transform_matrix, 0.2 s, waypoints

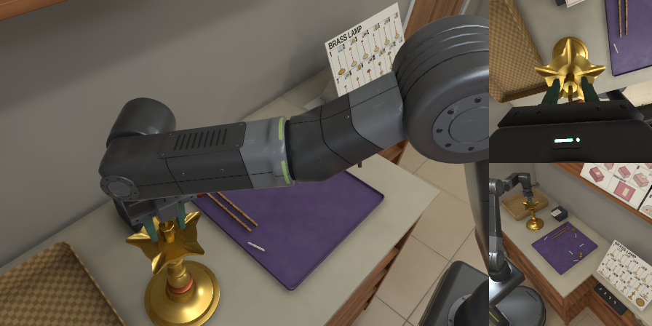R 608 272 269, 0 -1 -100, -35 -94 0, 41. Base. Camera 265 489 835, 43 -54 -72, -78 -63 1
matrix: 0.938 -0.347 0.000 0.608 -0.347 -0.938 -0.005 0.272 0.002 0.005 -1.000 0.269; gripper: 0.041
base: 0.000 0.000 0.000

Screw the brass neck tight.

matrix: 0.999 0.047 0.001 0.607 0.047 -0.999 -0.006 0.272 0.001 0.006 -1.000 0.269
